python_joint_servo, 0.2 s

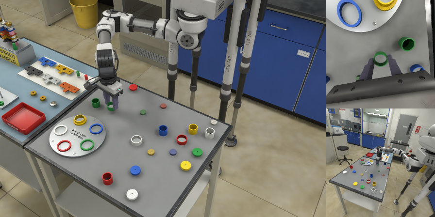R joints 78 92 -81 118 -85 97 -129, 644 -138 41, 1 0 -100, -18 -98 0, 39. Torso joints 522. Base. Camera 1393 579 972, -62 -39 -69, -53 85 0
arm.servo_j([1.361, 1.598, -1.419, 2.062, -1.476, 1.685, -2.250])
arm.gripper.move(0.039)
torso.move(0.522)
base.move(0.000, 0.000, 0.000)

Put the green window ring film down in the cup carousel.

arm.servo_j([1.234, 1.622, -1.422, 1.910, -1.475, 1.687, -2.273])
arm.gripper.move(0.035)
